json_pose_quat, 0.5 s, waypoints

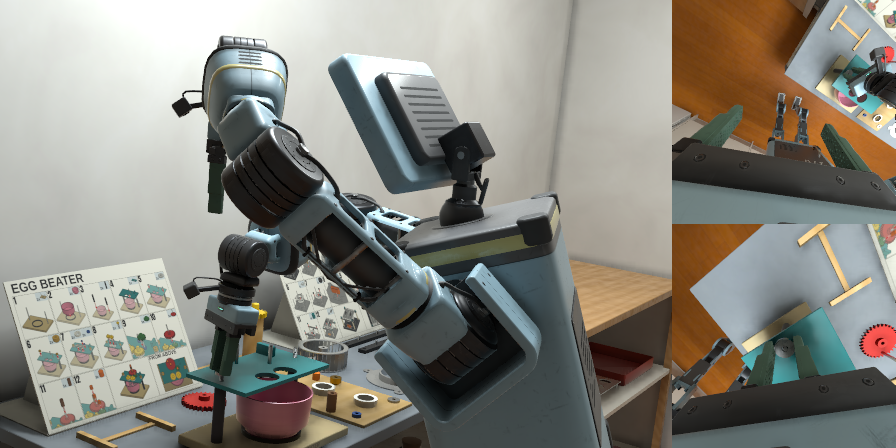R 495 -88 987, 9 11 -99, 77 -64 0, 27. L 406 161 1332, 0 0 -100, 0 -100 0, 110. Base. Camera -104 1510 1544, 24 -96 -16, -96 -26 9
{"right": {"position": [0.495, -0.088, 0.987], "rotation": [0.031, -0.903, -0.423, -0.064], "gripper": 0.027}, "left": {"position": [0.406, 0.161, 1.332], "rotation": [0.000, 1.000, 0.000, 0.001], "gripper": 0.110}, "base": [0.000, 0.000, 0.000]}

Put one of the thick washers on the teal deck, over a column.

{"right": {"position": [0.495, -0.088, 0.975], "gripper": 0.000}, "left": {"rotation": [0.000, 1.000, 0.000, 0.000]}}
